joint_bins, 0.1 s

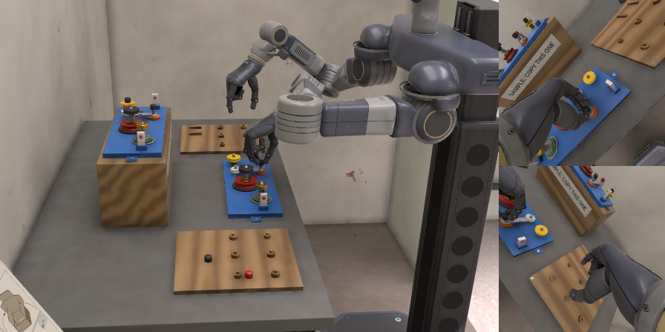R joints 74 70 -58 110 78 -89 1, 447 -301 114, 0 0 -100, 91 42 0, 40, tips 15 9 124, 15 84 125, 7 44 74, -10 40 66, -21 39 60. L joints 8 94 -93 108 55 -83 88, 413 -63 45, 0 1 -100, -96 26 0, 7, tips 15 -34 124, 24 -57 126, 6 -55 125, -10 -42 57, -22 -42 51. Torso joints 486. Base. Camera 588 1461 693, -9 -91 -40, -100 9 2

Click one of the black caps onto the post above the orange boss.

128 128 128 128 128 128 128 104 128 128 128 128 128 128 128 128 128 128 128 128 128 128 128 128 128 128 128 128 128 128 15 128 132 129 128 125 129 128 126 128 129 128 128 128 129 128 128 128 128 128
